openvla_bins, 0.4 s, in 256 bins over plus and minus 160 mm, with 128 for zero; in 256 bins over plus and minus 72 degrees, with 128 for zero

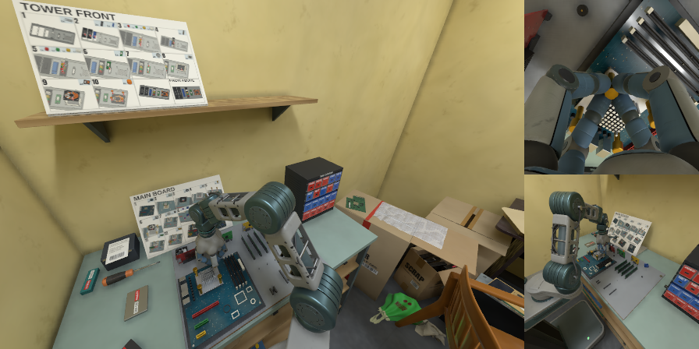R -199 352 719, 0 88 48, 42 43 -80, 10, tips 0 -15 156, 14 0 157, 0 14 157, -15 0 157. Base. Camera 738, 0 -88 -48

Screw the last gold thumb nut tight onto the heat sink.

128 128 128 128 206 171 0 128 133 124 121 128 119 129 121 119 135 128 119 128 128 128
